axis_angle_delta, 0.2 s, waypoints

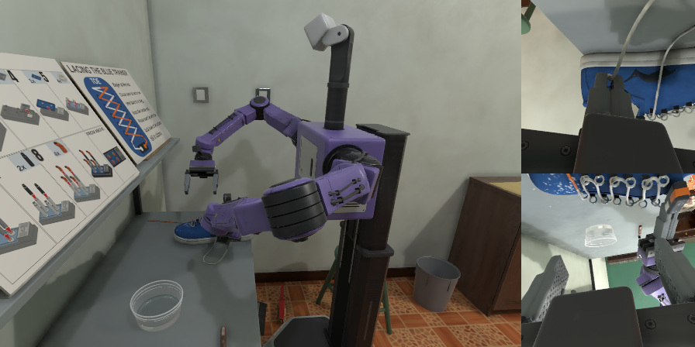R 494 -120 178, 3 77 -64, -100 3 0, 94. L 377 40 75, -19 -71 -68, 94 -33 9, 4. Base. Camera 379 862 567, -11 -94 -31, -99 10 2

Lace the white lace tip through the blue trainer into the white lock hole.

right position: 0.0 -0.1 0.0; rotation: 0.77 -0.35 -0.53 0.2; gripper: 9.4
left position: 0.7 -1.1 4.0; rotation: 0.68 -0.58 -0.45 20.1; gripper: 0.0
base: 0.0 0.0 -0.1
